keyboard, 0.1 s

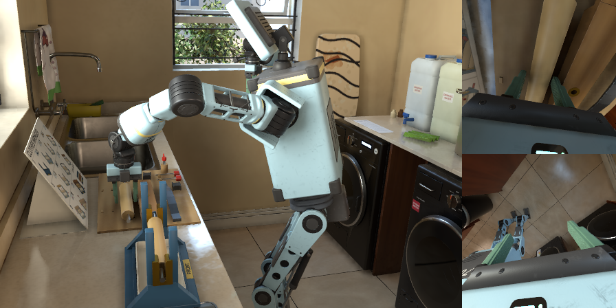R 105 372 2094, 0 100 0, 25 0 97, 110. L -341 630 1399, 0 100 -1, 97 0 25, 52. Base. Camera 666, 1 31 95, 100 -3 0

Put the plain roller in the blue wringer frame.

-
